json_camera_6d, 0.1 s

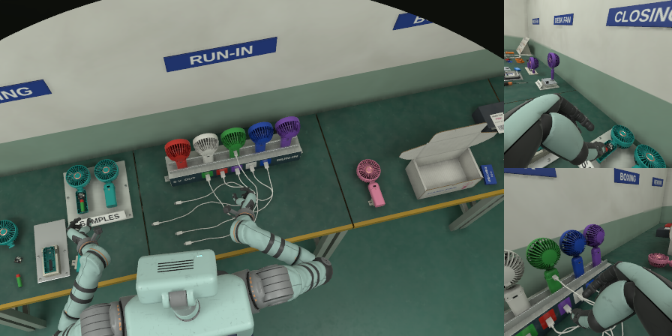R -48 88 1782, -52 -30 80, 76 -58 28, 10, tips 13 24 104, 13 57 105, 6 37 62. L -566 176 1679, 6 -50 86, 100 7 -2, 11, tips 13 -23 104, 13 -56 106, 5 -36 62. Base. Camera 1894, 2 -41 -91
{"right": {"position": [-0.048, 0.088, 1.782], "rotation": [-0.383, -0.756, -0.531, 0.764, -0.583, 0.278], "gripper": 0.010, "thumb": [0.013, 0.024, 0.104], "index": [0.013, 0.057, 0.105], "middle": [0.006, 0.037, 0.062]}, "left": {"position": [-0.566, 0.176, 1.679], "rotation": [0.051, -0.860, -0.507, 0.997, 0.072, -0.022], "gripper": 0.011, "thumb": [0.013, -0.023, 0.104], "index": [0.013, -0.056, 0.106], "middle": [0.005, -0.036, 0.062]}, "base": [0.000, 0.000, 0.000]}

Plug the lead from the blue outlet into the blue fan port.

{"right": {"position": [-0.072, 0.092, 1.806], "rotation": [-0.452, -0.694, -0.560, 0.653, -0.685, 0.322], "gripper": 0.008, "thumb": [0.013, 0.027, 0.104], "index": [0.013, 0.055, 0.105], "middle": [0.005, 0.037, 0.062]}, "left": {"position": [-0.565, 0.176, 1.679], "rotation": [0.051, -0.860, -0.507, 0.997, 0.072, -0.022], "gripper": 0.011, "thumb": [0.013, -0.023, 0.105], "index": [0.013, -0.056, 0.105], "middle": [0.005, -0.037, 0.063]}, "base": [0.000, 0.000, 0.000]}
